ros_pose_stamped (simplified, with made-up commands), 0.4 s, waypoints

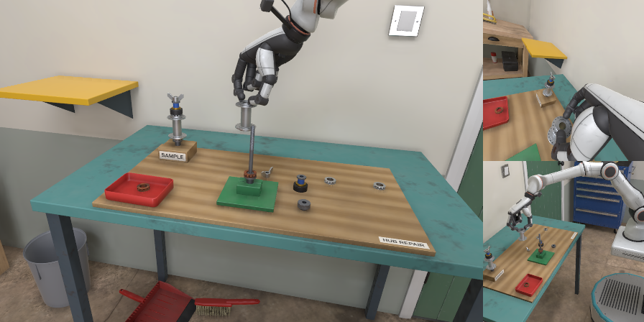R 682 430 210, -17 19 -97, 75 66 0, 16, tips 25 40 155, 25 91 156, 9 63 89, -14 60 80, -31 60 72. Base. Camera -74 291 401, 90 17 -41, 20 -98 4
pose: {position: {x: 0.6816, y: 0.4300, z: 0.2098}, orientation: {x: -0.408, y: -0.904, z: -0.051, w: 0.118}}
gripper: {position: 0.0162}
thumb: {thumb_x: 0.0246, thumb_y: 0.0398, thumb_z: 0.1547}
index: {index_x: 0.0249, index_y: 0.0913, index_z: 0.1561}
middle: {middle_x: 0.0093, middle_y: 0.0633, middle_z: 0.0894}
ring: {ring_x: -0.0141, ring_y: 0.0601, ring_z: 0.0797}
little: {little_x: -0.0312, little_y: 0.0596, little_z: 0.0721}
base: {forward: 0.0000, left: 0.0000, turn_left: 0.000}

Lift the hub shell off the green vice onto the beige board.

pose: {position: {x: 0.7005, y: 0.4364, z: 0.1146}, orientation: {x: -0.411, y: -0.903, z: -0.058, w: 0.115}}
gripper: {position: 0.0011}
thumb: {thumb_x: 0.0254, thumb_y: 0.0515, thumb_z: 0.1501}
index: {index_x: 0.0267, index_y: 0.0796, index_z: 0.1511}
middle: {middle_x: 0.0093, middle_y: 0.0634, middle_z: 0.0894}
ring: {ring_x: -0.0143, ring_y: 0.0604, ring_z: 0.0795}
little: {little_x: -0.0306, little_y: 0.0596, little_z: 0.0720}
base: {forward: 0.0001, left: 0.0001, turn_left: 0.000}
